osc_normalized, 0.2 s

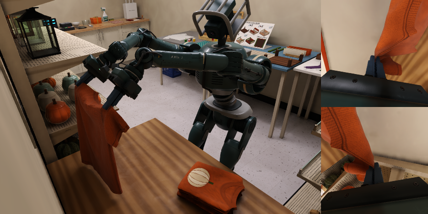R 721 -186 1204, 76 -34 -55, 58 -2 81, 2. L 734 79 1206, 82 4 -58, -58 4 -81, 3. Base. Camera 997 690 1551, -54 -69 -49, -76 64 -6

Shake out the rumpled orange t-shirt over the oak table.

[-0.083, -0.007, -0.125, 0.008, 0.012, -0.015, 1.00, -0.082, 0.004, -0.129, 0.000, 0.000, 0.000, 1.00, 0.000, 0.000, 0.000]
